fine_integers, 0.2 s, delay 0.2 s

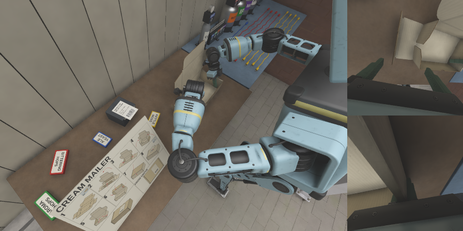R 486 -120 26, -40 -6 -92, 15 -99 0, 9. L 437 189 123, 3 -26 -96, 14 -95 26, 110. Base. Camera 206 652 858, 31 -41 -86, -71 -70 7
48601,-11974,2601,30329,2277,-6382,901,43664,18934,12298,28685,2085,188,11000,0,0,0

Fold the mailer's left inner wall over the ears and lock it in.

48391,-12288,1999,30131,2114,-6982,496,44033,16637,7069,28994,2137,152,11000,-9,2,2
